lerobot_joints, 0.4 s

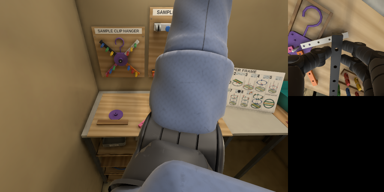R joints -3 138 -78 112 -6 21 -131, 182 -922 987, -1 -6 -100, -68 -74 5, 14, tips 0 -18 176, 15 18 178, -15 18 178. Torso joints 721. Base. Head -70 37. Camera 95 -106 1550, 27 -74 -62, -94 -34 0
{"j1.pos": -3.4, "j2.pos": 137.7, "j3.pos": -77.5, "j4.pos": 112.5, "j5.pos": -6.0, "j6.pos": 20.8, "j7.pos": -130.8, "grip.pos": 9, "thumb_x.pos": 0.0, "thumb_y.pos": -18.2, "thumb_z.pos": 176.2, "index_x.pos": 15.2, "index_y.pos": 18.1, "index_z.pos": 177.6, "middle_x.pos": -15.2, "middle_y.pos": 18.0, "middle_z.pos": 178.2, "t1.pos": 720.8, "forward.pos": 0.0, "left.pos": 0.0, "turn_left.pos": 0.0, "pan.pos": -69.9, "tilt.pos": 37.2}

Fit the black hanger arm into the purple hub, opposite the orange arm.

{"j1.pos": -9.1, "j2.pos": 138.4, "j3.pos": -64.4, "j4.pos": 113.1, "j5.pos": -10.0, "j6.pos": 21.3, "j7.pos": -132.0, "grip.pos": 0, "thumb_x.pos": 0.0, "thumb_y.pos": 5.5, "thumb_z.pos": 164.9, "index_x.pos": 15.2, "index_y.pos": 0.5, "index_z.pos": 170.2, "middle_x.pos": -15.2, "middle_y.pos": -1.6, "middle_z.pos": 170.4, "t1.pos": 720.8, "forward.pos": 0.0, "left.pos": 0.0, "turn_left.pos": 0.0, "pan.pos": -69.8, "tilt.pos": 37.3}
